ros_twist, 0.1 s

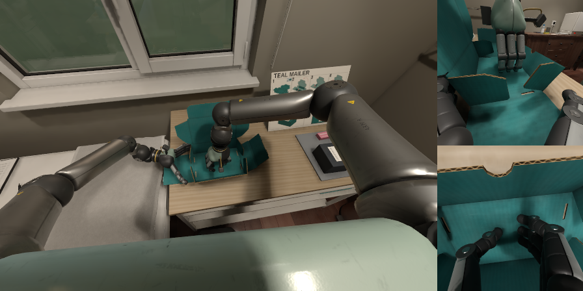R 465 -30 22, 0 7 -100, -7 100 7, 26, tips 0 -23 145, 23 21 147, 0 21 146, -23 21 146. L 477 87 35, -20 -96 -18, -98 21 -3, 126, tips 0 97 130, 23 -97 132, 0 -94 134, -23 -97 132. Base. Head -5 55. Camera 124 -5 670, 57 -5 -82, -9 -100 0

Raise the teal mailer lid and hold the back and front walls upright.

right_twist: {linear: {x: 0.000, y: 0.000, z: 0.000}, angular: {x: 0.00, y: 0.00, z: 0.00}}
right_gripper: {position: 0.034}
right_thumb: {thumb_x: 0.000, thumb_y: 0.000, thumb_z: 0.000}
right_index: {index_x: 0.000, index_y: 0.000, index_z: 0.000}
right_middle: {middle_x: 0.000, middle_y: 0.000, middle_z: 0.000}
right_ring: {ring_x: 0.000, ring_y: 0.000, ring_z: 0.000}
left_twist: {linear: {x: -0.036, y: -0.010, z: -0.010}, angular: {x: 0.08, y: -0.09, z: 0.00}}
left_gripper: {position: 0.126}
left_thumb: {thumb_x: 0.000, thumb_y: 0.000, thumb_z: 0.000}
left_index: {index_x: 0.000, index_y: 0.000, index_z: 0.000}
left_middle: {middle_x: 0.000, middle_y: 0.041, middle_z: 0.047}
left_ring: {ring_x: 0.000, ring_y: 0.000, ring_z: 0.000}
cmd_vel: {linear: {x: 0.000, y: 0.000}, angular: {z: 0.00}}
head: {pan: 0.00, tilt: 0.00}
